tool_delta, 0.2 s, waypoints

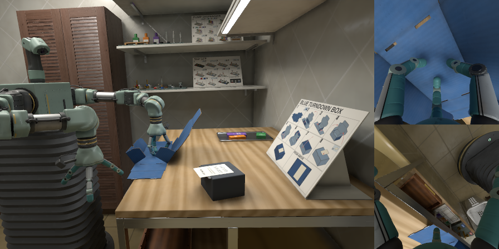R -337 350 694, 0 100 0, -34 0 94, 142, tips 0 -109 127, 96 55 129, -96 56 129. L -162 350 1065, 0 100 0, 100 0 -5, 46, tips 0 31 147, 27 -16 147, -27 -15 147. Base. Camera 1218, -1 20 98, 100 4 0

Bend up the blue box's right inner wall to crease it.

R507499503499500502500t500500501i500500500m500500500 L501499512500500501509t500500500i506501502m495494503 B500500500
